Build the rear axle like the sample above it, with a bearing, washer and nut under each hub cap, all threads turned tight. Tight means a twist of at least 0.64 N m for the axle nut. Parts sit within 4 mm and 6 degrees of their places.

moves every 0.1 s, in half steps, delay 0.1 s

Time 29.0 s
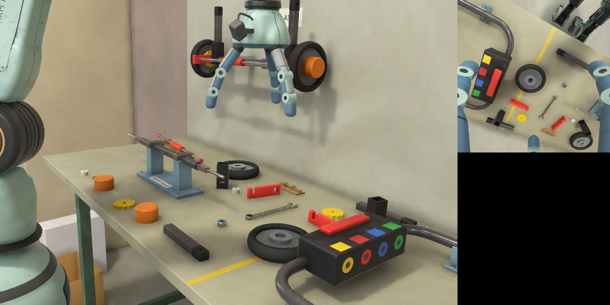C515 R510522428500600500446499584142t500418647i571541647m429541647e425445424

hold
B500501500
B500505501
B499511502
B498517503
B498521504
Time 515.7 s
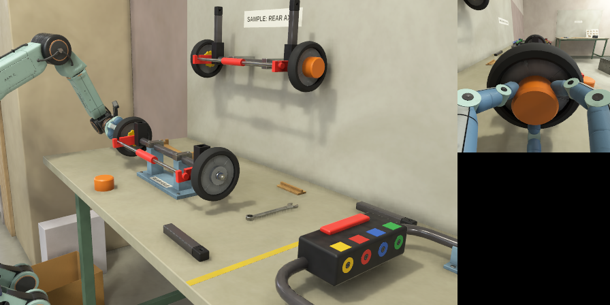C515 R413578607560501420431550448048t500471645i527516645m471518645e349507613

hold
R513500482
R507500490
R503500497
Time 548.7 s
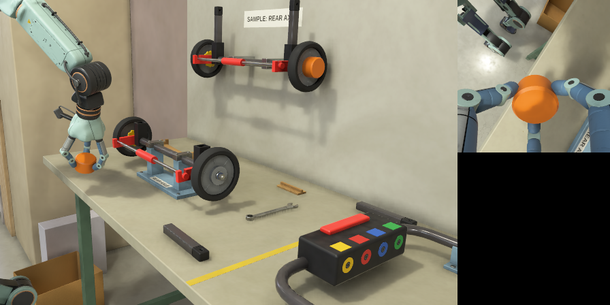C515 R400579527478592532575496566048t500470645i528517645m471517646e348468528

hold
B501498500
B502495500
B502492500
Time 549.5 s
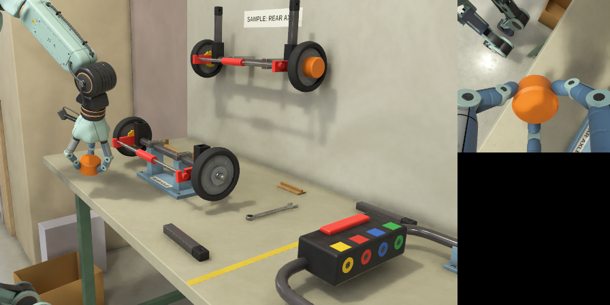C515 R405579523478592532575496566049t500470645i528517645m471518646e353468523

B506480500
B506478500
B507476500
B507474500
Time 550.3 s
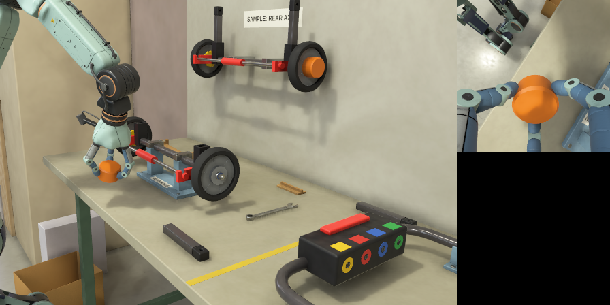C515 R422579509478592532575496566049t500470645i528517645m471518646e369468510

B510466500
B510465500
B510465500
B511463500
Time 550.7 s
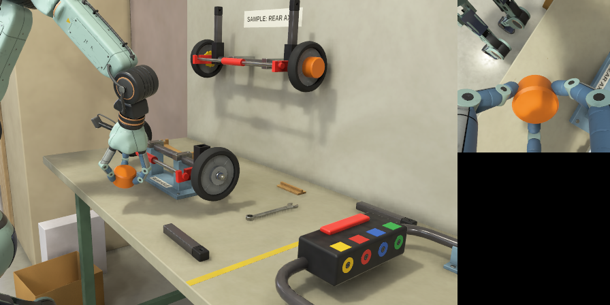C515 R435579499478592532575496566049t500470645i528517645m471518646e381468500

B511462500
B511461500
B511461500
B511460500
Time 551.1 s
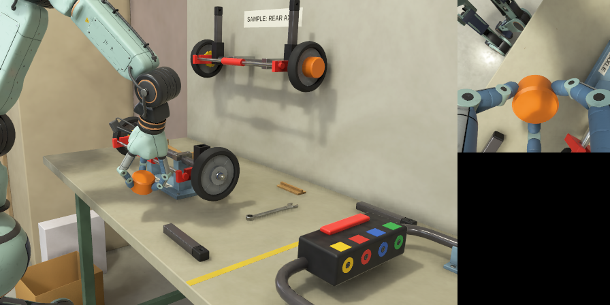C515 R449579488478592532575496566049t500470645i528517645m471518646e395468490

B511460500
B511461500
B511461500
B511461500
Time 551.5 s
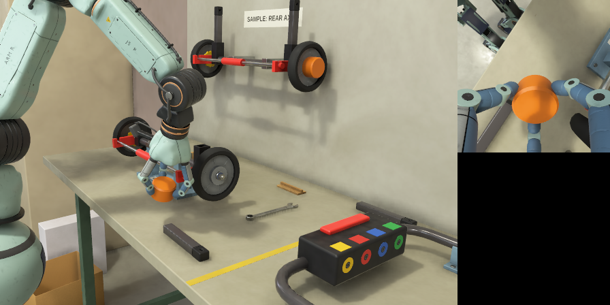C515 R463579477478592532575496566049t500470645i528517645m471518646e409468478

B511461500
B511461500
B511462500
B511463500
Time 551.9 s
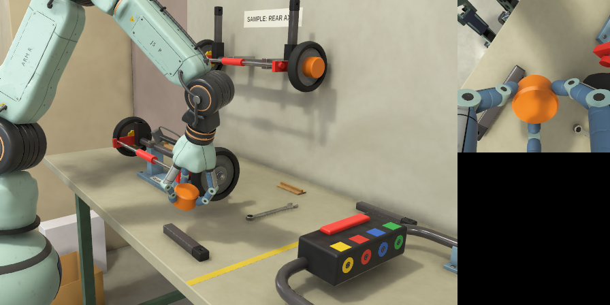C515 R477579466478592532575496566049t500470645i528517645m471518646e423468467

B510465500
B509466500
B509467500
B509469500
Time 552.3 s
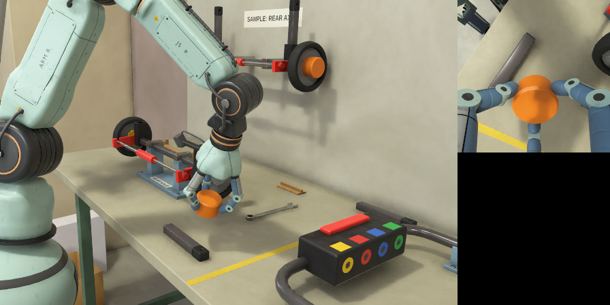C515 R489579456478592532575496566049t500470645i528517645m471518646e436468457

B509471500
B508472500
B507474500
B507476500
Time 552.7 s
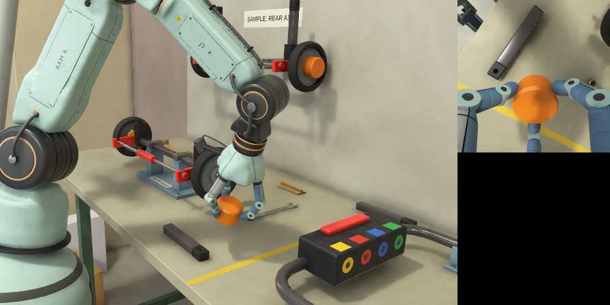C515 R501579447478592532575496566049t500470645i528517645m471518646e449468446

Rt500528488i462480477m539480476 B506478500
B505480500
B505483500
B505485500
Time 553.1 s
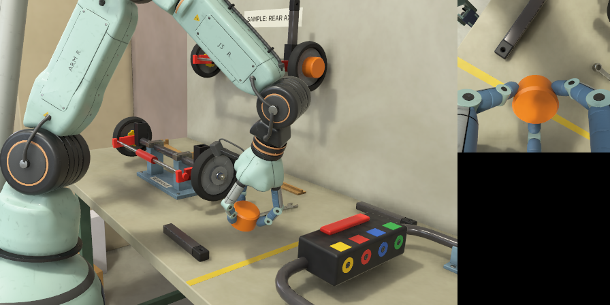C515 R507579441478592532575496566048t500471646i528517645m471518646e455468442

B504487500
B503490500
B502492500
B501494500
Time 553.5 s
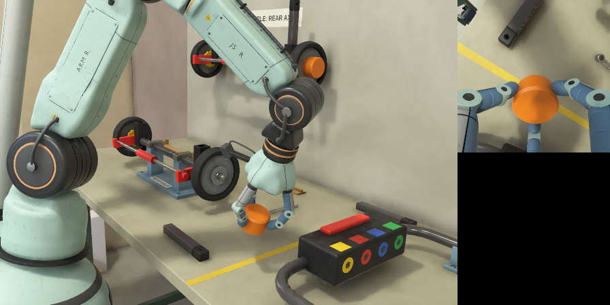C515 R512579438478592532575496566048t500471646i528517645m471518646e460468438

hold
hold
hold
hold
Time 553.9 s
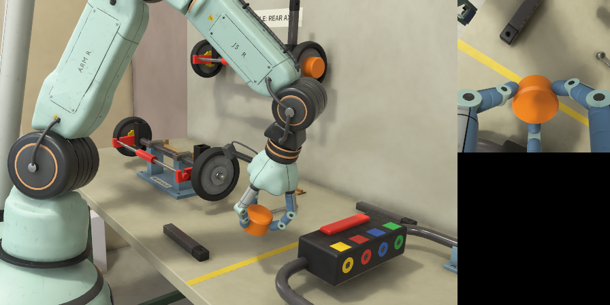C515 R512579437478592532575496566048t500471646i528517645m471518646e461468437

hold
R497498519506506508500
R493498537514512518500
R490498553521518527500
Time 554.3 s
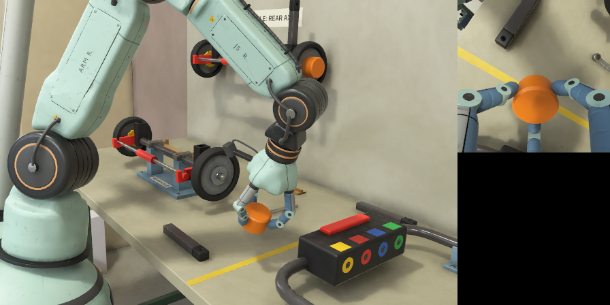C515 R512579440475590535577497563048t500471646i528517645m471518646e461468437

R488496567524522536500
R485498573525522538500
R484498574526520540500
R485496573525520541500
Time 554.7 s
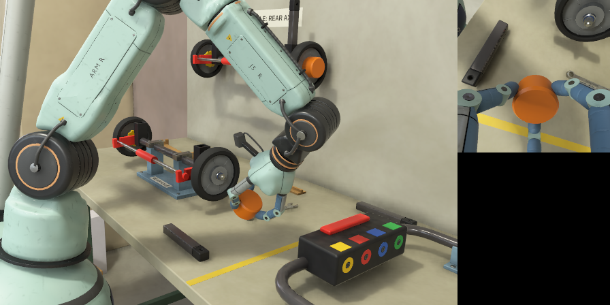C515 R508578455460574554586509551048t500471646i528517645m471518646e470473437

R485498576525518544500
R485498579523516546500
R485498576522514547500
R484498574521512546500
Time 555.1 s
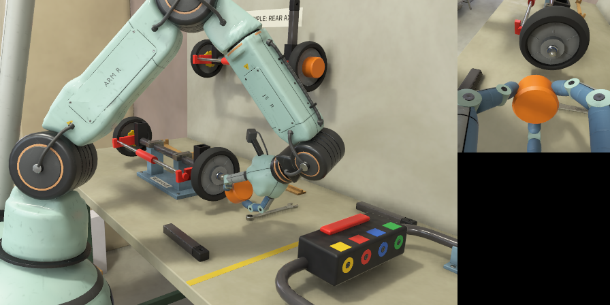C515 R505576473447547571585530543048t500471646i528517645m471518646e480480438

R485500570519510542500
R486510555514508532500
R489516533508504518500
R492512517505502510500
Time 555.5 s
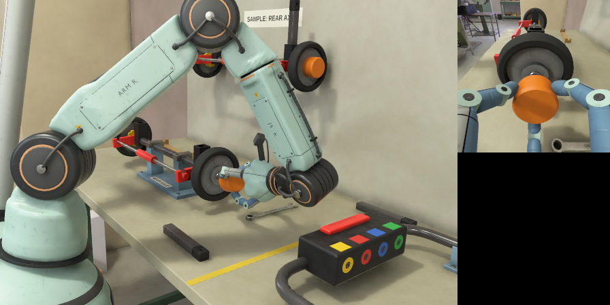C515 R502577486442523578577548543048t500471646i528517645m471518646e489489442

hold
hold
R500500500
R499500501
R491496510506500503500
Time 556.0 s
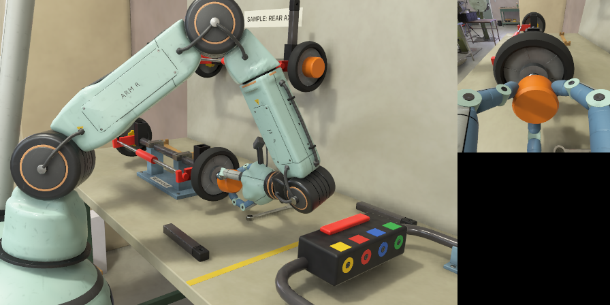C515 R501577488442521579576549543048t500471646i528517645m471518646e491491443

R481492521510500507500
R481494521507500507500
R485496516504500504500
R492500509
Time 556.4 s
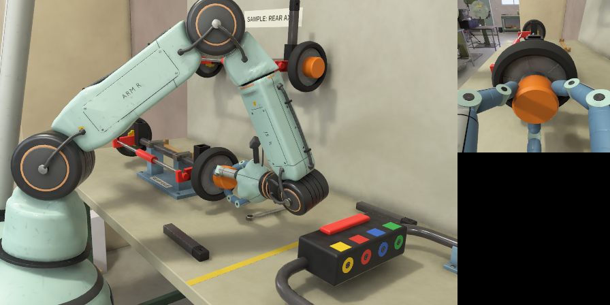C515 R498576491442515580574550545048t500471646i528517645m471518646e491492445

R497504506503498503500
R499506504506498505500
R499506501509500505500
R499506501512502508500
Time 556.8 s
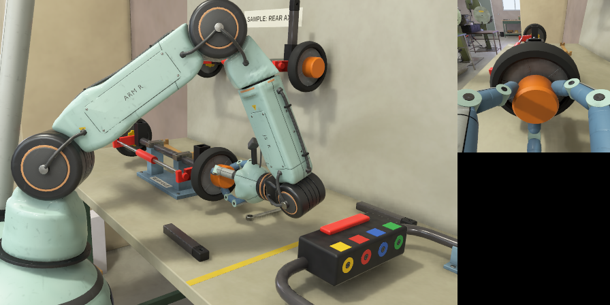C515 R497577493440511580572550547048t500471646i528517645m471518646e492494446

R497504503513500509500
R497504503
hold
hold
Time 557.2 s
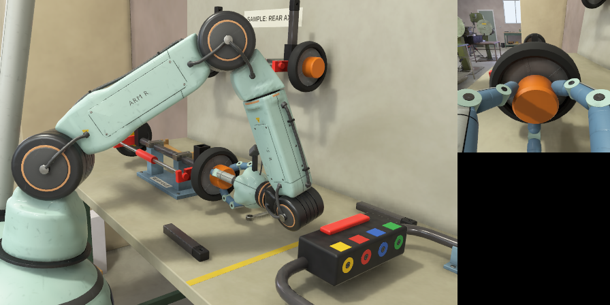C515 R496577493440502580570550551048t500471646i528517645m471518646e496498446

hold
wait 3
R499500501
hold
Rt499527488i462481477m539479475
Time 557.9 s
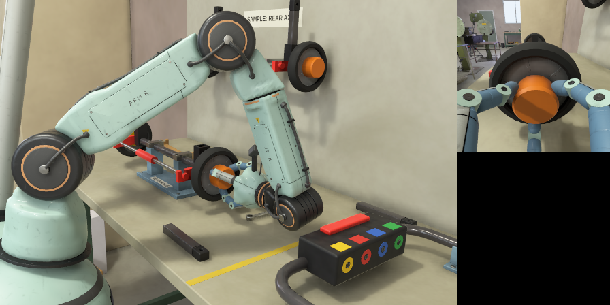C515 R496577493440502580570550551048t500471646i528517645m471518646e495498446

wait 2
R496500504501500501500t499532484i457477470m545476468
R492500512t499534482i456476467m546476465
R489500515m546475465
R489500515
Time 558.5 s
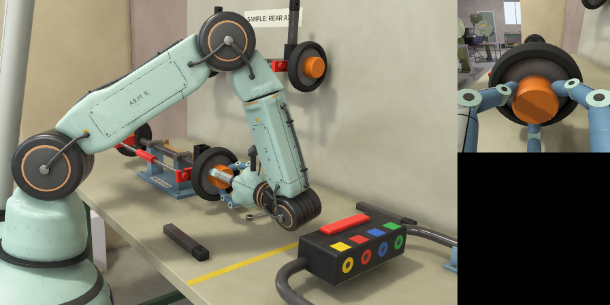C515 R495577494440501580570550551048t500471646i528517645m471518646e495498447

R487500518501500501500m545476466
R484500523
Rt500536479i458474469m544474469
hold
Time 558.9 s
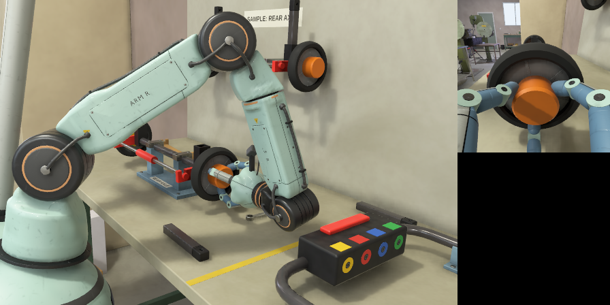C515 R495577495441500581570550551048t500471645i528517645m471517645e495498447

hold
R491500513
R495500506
R500500500
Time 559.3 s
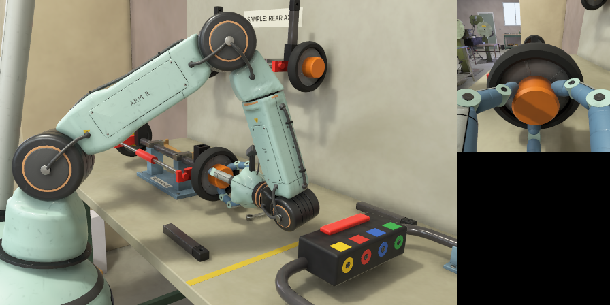C515 R495577495441500580570550551048t500471645i528517645m471517645e495498447

R504500496
R504500496
hold
hold
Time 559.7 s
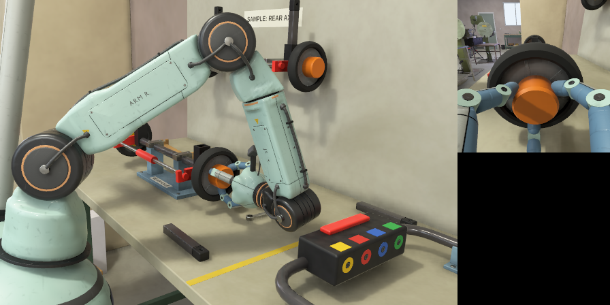C515 R495577494440500580570550552048t500471645i528517645m471517645e496499447

hold
R499500501
R497500503t500528487i465480480m536479480
R497500503t500510497i487492496m514492496
Rt500499500i501500500m499500500
R499500501t500497500i502501500m498501500
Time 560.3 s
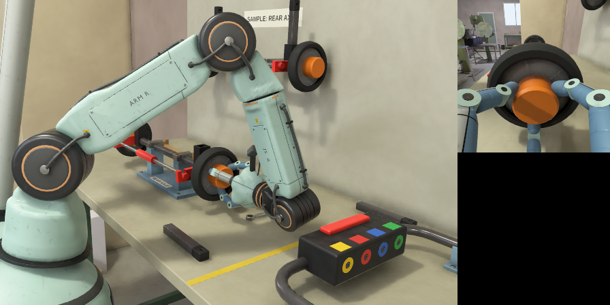C515 R495577495441500580570550551050t500470645i528518645m470518646e496499447

Rt500495500i504502500m497502500
Rt500490500i507503500m494504500
Rt500490501i507503501m493504501
Rt500494501i504502501m497501501
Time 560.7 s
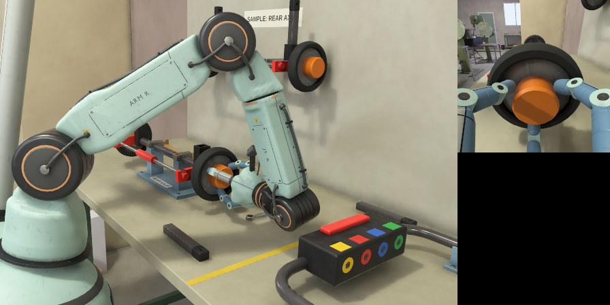C515 R495577495440500580570550552059t500465646i532520646m467520646e496499447

Ri501500501
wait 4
Rt500499500
R501500499
R509498490497500497500
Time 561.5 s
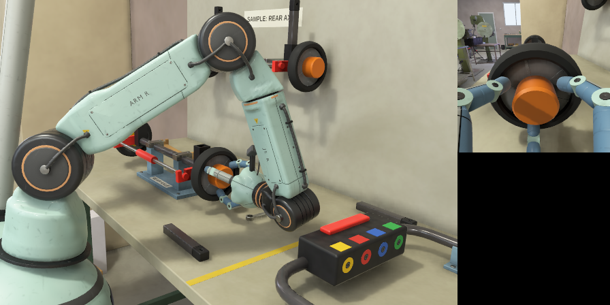C515 R495577495440500580570550552068t500458646i536521647m464521647e496499447

R516498479494500495500
R519496474485500489500
R519496474478500485500
R513496480481500485500
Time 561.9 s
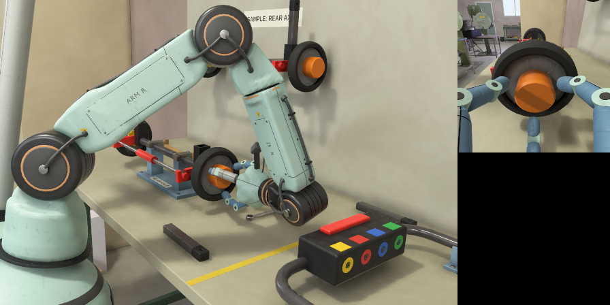C515 R498577490441510580573550548068t500458646i536521647m464521647e494496445

R511496485487500491500
R507498493493500496500
R504500498497500497500
R500500500
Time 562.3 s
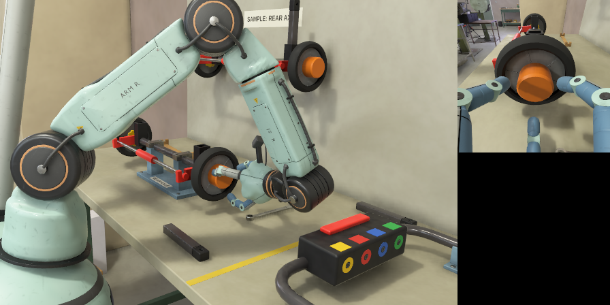C515 R500577488442521579576549543068t500458646i536521647m464521647e490491443

hold
R503500500500502500500t500506500i495497500m505497500
R526504502494508495500t500512500i489494500m511494500
R552506502488514486500t500512500
R577508502481520480500t500504499i495497499m506497499
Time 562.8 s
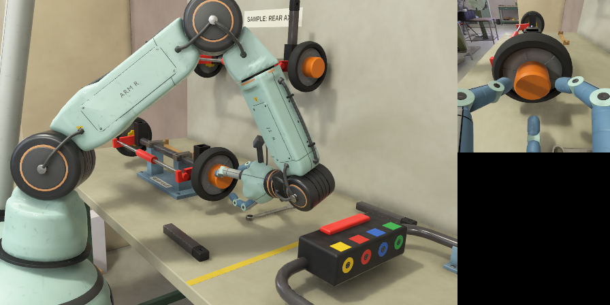C515 R503577488444523580578548540059t500463647i532518647m468519647e490490443

R592510503476526476500t500516494i479488491m521488491
R601510502476528473500t500506498i492495497m508495497
R601512502476528473500t500519493i478487489m522487489
R604512505475530472500t500498502i502501502m498501502
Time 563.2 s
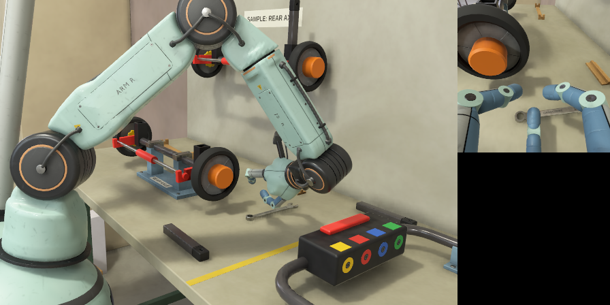C515 R522580488464544582590539519023t500478643i516509642m484509642e487487442

R601510505475528472500t500493504i510506505m490506505
R601510505475528472500
R601512505475530472500
R602514504475530472500
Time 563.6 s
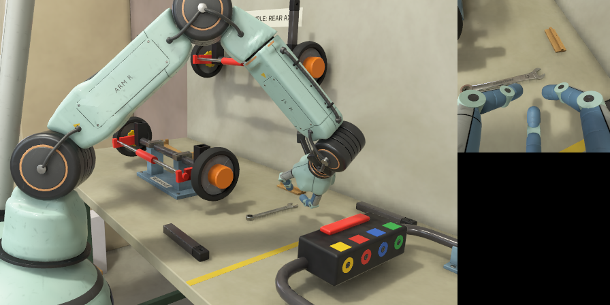C515 R545583489491564577598521494033t500474646i520512645m480512645e485486443

R601512505473528473500
R602512506472530472500
R602514506473530470500
R599514506475528472500
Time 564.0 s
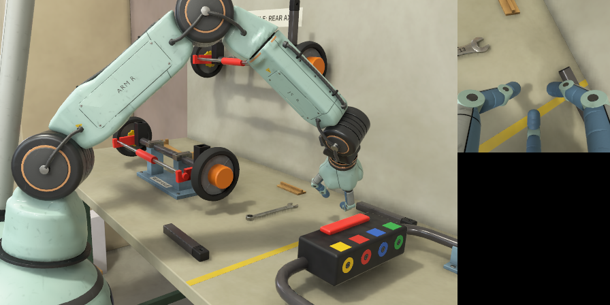C515 R569586490521576561596497471039t500472647i524514646m476514646e486487447

R594514507476526473500
R578512506479522478500
R557508506485516484500
R530504503492510490500
